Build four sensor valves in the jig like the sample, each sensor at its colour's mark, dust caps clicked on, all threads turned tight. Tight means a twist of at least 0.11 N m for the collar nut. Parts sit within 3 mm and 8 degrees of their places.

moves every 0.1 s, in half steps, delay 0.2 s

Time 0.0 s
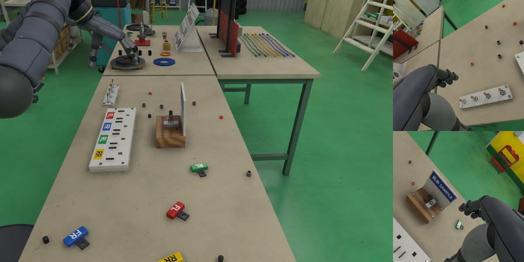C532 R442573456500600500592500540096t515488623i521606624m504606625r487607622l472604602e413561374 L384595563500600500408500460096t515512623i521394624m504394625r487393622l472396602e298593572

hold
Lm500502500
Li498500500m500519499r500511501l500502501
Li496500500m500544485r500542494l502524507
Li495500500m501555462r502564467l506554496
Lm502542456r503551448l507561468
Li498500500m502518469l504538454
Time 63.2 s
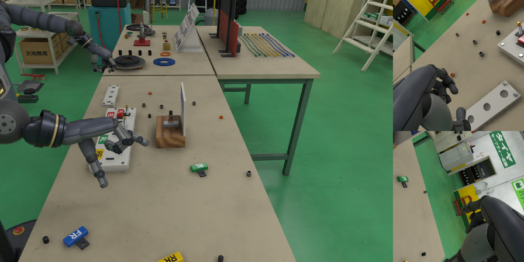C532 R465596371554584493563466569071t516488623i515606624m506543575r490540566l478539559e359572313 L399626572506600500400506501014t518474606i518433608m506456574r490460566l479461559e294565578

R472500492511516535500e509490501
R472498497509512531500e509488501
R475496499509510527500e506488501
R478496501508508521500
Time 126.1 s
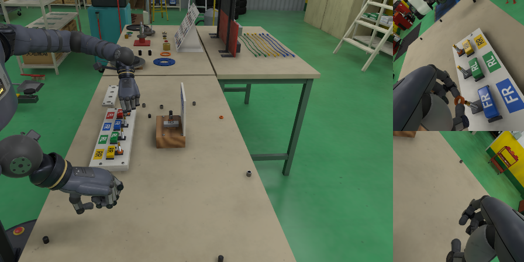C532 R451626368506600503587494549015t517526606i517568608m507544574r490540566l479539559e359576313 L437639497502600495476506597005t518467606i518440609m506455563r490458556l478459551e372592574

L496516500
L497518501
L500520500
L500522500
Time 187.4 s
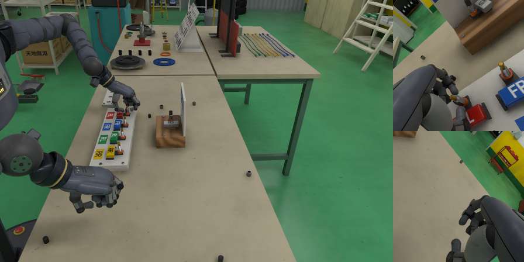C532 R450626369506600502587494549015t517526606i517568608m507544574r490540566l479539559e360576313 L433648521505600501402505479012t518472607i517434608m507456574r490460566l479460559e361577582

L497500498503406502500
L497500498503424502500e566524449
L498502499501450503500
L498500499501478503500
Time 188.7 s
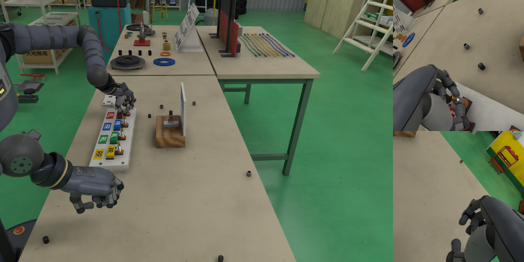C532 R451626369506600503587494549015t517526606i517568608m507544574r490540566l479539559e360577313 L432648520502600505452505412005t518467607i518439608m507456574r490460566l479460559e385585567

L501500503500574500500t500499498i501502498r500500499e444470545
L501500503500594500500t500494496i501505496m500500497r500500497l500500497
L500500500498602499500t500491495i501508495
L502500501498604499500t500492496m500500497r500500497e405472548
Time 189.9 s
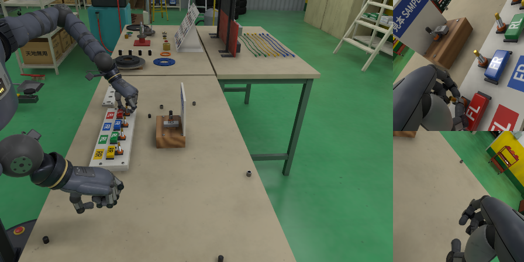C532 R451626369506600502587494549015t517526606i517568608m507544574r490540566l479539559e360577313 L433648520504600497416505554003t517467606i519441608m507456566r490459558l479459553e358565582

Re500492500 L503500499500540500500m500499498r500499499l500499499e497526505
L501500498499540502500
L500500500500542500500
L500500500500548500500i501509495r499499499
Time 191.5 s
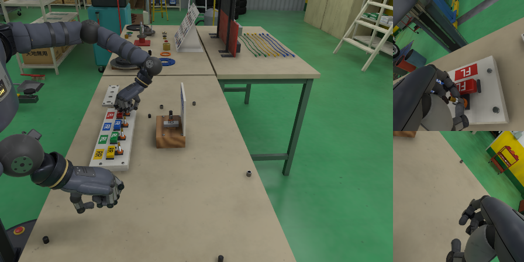C532 R451626369506600502587494549015t517526606i517568608m507544574r490540566l479539559e360577313 L432648519495600496592506538004t518467606i519442608m507455563r490458556l478458551e392578560

L498500503504538500500
L499500502503514499500
hold
hold
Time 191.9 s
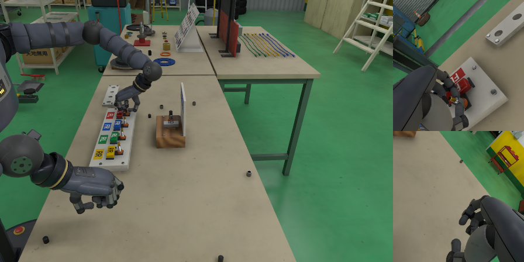C532 R451626369506600503587494549015t517526606i517568608m507544574r490540566l479539559e360577313 L432648519494600500600506498003t518467606i519442607m507455563r490458556l478458551e398577554

Lt501492496i501508496
Lt501496498i501504498
L499500502500496500500t500501500i501500500
L499500502500476500500t500502500i500498500e496496507
L502500501500454500500t500504501i499497500
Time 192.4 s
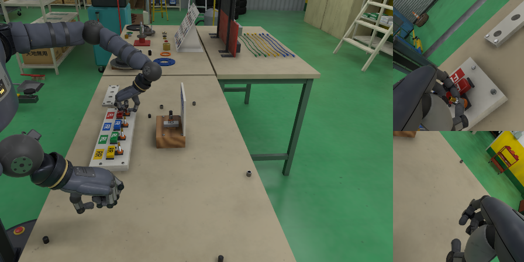C532 R451626369506600503587494549015t517526606i517568608m507544574r490540566l479539559e360577313 L432648519494600500600506498004t518467606i519442607m507455563r490458556l478458551e398577553

L502500501500430500500t500504500i499496500
L502500501500412500500i499495500m500501503r500501502l500501502e456510548
L502500501500402500500m500501507r500501503l501502503
L502498501498400499500m500502507r500502507l500501503e436500562
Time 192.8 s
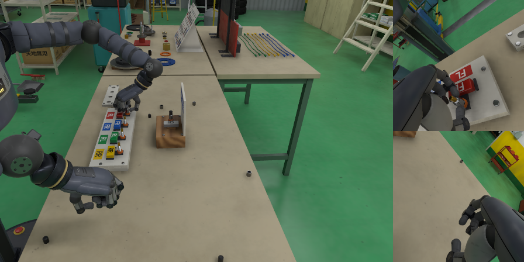C532 R451627369506600503587494549015t517526606i517568608m507544574r490540566l479539559e360576313 L432648519494600498593506537010t518471607i518438608m507455563r490458556l478458551e395577557

L501500503498400499500i500499500m500500506l501501505
L501498503498400499500m500500505e420494561
L502498501498400499500r500500502l501501504
L502498501501400498500r500500502l500500502e415482551
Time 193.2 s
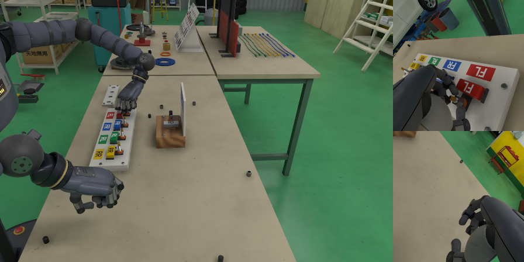C532 R451626369506600503587494549015t517526606i517568608m507544574r490540566l479539559e360576313 L433648519497600495544506589011t518472607i518435608m507457571r490460563l478460556e382578569

L499500502501400498500r500500502
L499498502499404497500r500500502l500500501
L499498502499422497500e451470519
L500498500499442497500
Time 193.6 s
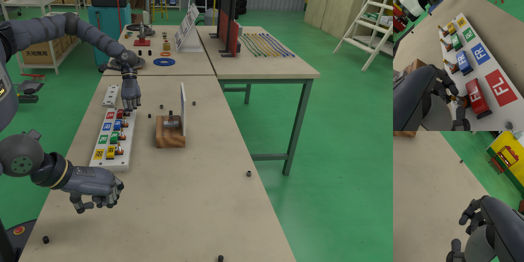C532 R451626369506600503587494549015t517526606i517568608m507544574r490540566l479539559e360577313 L433648520500600496473504596011t518472607i518435608m507457574r490460565l478461559e366575580

L500498500498452499500e490458501
L500500500498454499500
L498500499500456500500e492476502
L497500498500458500500e484512507
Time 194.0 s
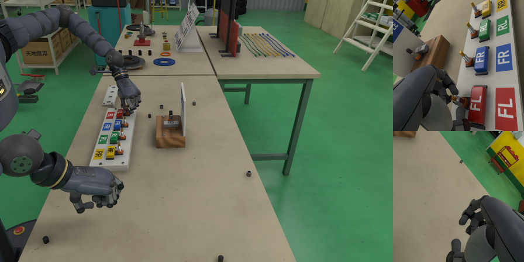C532 R451626369506600502587494549015t517526606i517568608m507544574r490540566l479539559e360577313 L433648520503600496435505576011t518472607i518435608m507457574r490460566l478461560e359568582

L497500501500456500500e477532511
L501498503500456500500e480544509
Re500496500 L501500503500452500500e482556506
L500502500502434501500e493572500
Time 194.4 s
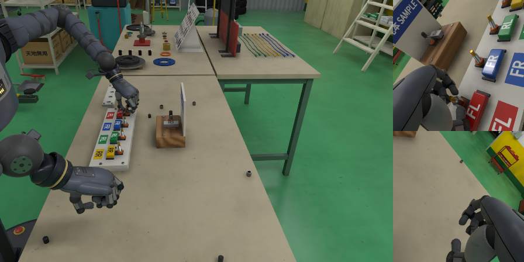C532 R451626369506600502587494549015t517526606i517568608m507544574r490540566l479539559e360576313 L433648520504600497413505548011t518472607i518435608m507457574r490460566l478461560e355571584

L499500502501416498500
L499496502499420497500
L502496501501438498500
L501500498503466499500
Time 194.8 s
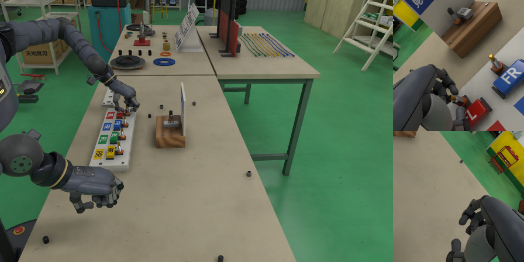C532 R451626369506600502587494549015t517526606i517568608m507544574r490540566l479539559e360576313 L433648520505600500400505504011t518472606i518435608m507457574r490460566l478461560e355581583

hold
L500500500500498500500
hold
L500500500
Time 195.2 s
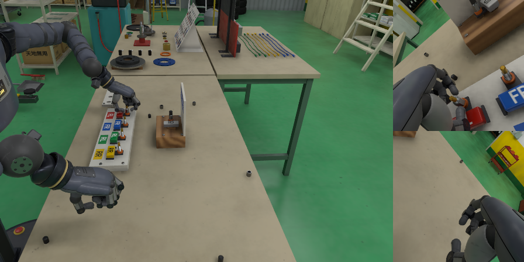C532 R451626369506600503587494549015t517526606i517568608m507544574r490540566l479539559e360576313 L433648520506600501402506482011t518472607i518435608m507457574r490460566l478461560e360585581

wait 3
L498502499
hold
L501500498
hold
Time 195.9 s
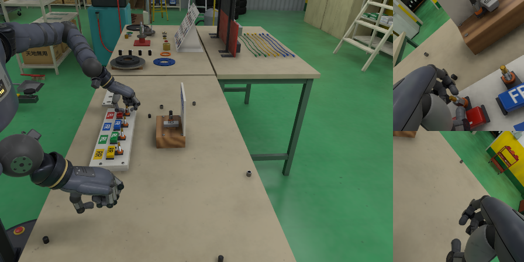C532 R451626369506600502587494549015t517526606i517568608m507544574r490540566l479539559e360576313 L433648520506600501402506482011t518472606i518435608m507457574r490460566l478461560e360585581

hold
L499500502500502500500t500495500i500505500
hold
Li501505500
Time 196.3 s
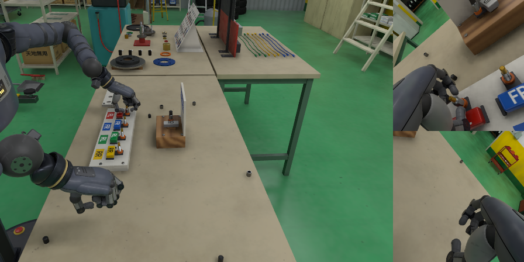C532 R451626369506600503587494549015t517526606i517568608m507544574r490540566l479539559e360576313 L433648520506600501402506483010t518471607i518435608m507457574r490460566l478461560e360585581

L500500500500502500500t500498500i501505500
L501500498500520500500i501505500
L500498500499544502500t500502500i500501500
L500500500499562502500t500498498i500503498m500500499r500500499l501500499
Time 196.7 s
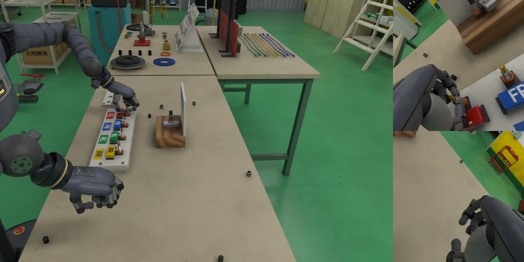C532 R451626369506600503587494549015t517526606i517568608m507544574r490540566l479539559e360576313 L433648520506600501401506485004t517467607i518441608m507457574r490460566l478461560e360585581

L500502500500574500500t501494496i501506496m500500497r500500497l501500497e472464511
L500500500500574500500t501491495i502508495
L501498498498566499500t501493497m500500497r500500497
L501498498498558499500t501491496i502510496m500500497r500500497l501500498
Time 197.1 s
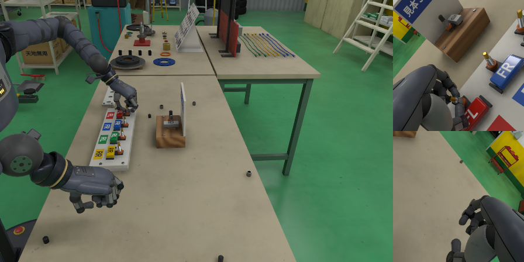C532 R451626369506600502587494549015t517526606i517568608m507544574r490540566l479539559e360576313 L433648520505600499405505532003t518467606i518442608m507457572r490460564l479461558e354580584

L502500501500556500500m500500497l501499498
L503500499500556500500m500500497r500500497l501499498
L501500498500558500500i500509495m500500497r500499497l500500498e512524496
L499500497500558500500e513544494
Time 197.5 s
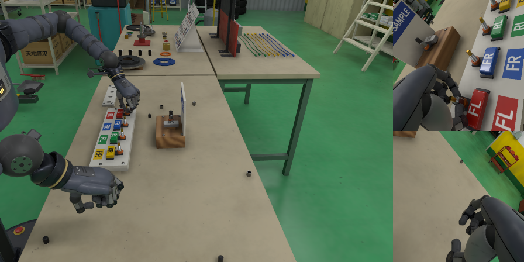C532 R451626369506600502587494549015t517526606i517568608m507544574r490540566l479539559e360576313 L433648520504600497427505568002t517467606i520442608m507457568r490460561l479460555e355574584

Re500506500 L499500497499566502500m500500497r500499497l500500498e526546488
L499500497499582502500
L499500497500596500500
L500500496500602500500m500499498r500499499l500499499
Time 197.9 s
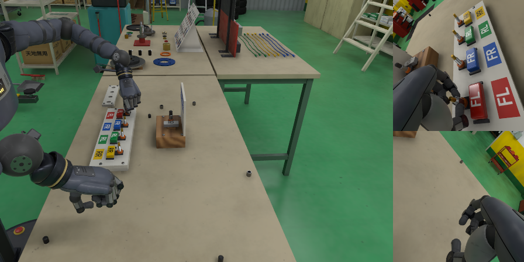C532 R450626369506600503587494549015t517526606i517568608m507544574r490540566l479539559e360576313 L433648520501600495473505596003t518467607i518442608m507457564r490459557l479460552e361583581

L498500496499604502500e590512449
L498500496499604502500
L498500496502596501500m500499500r499499499l500499499
L498500496502578501500e563490452
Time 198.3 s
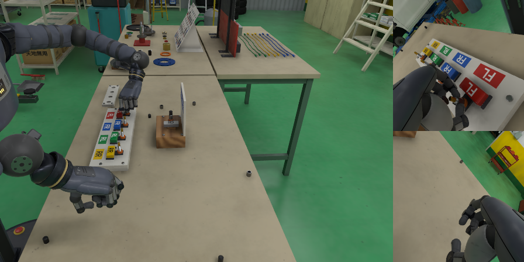C532 R451626369506600502587494549015t517526606i517568608m507544574r490540566l479539559e360576313 L433648519498600494537506593003t518467607i518442608m507456563r490458557l478459552e374586574

L498500499502556501500
L497500501502530501500
hold
hold
